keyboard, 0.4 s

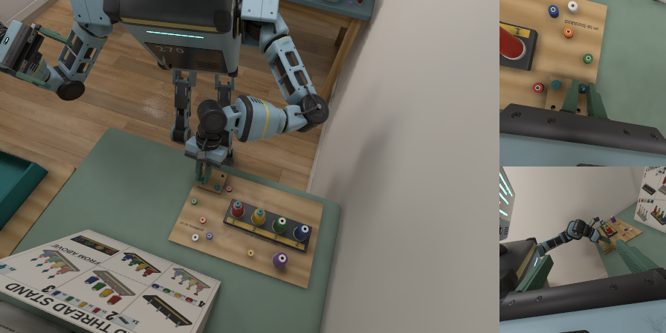R -459 463 523, 93 11 -34, -36 36 -86, 110. L -106 717 334, -17 87 -45, -94 0 35, 16. Base. Camera 778, 5 88 47, 100 -6 0

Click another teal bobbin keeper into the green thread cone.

L> d58 r48 s33 q2 x16
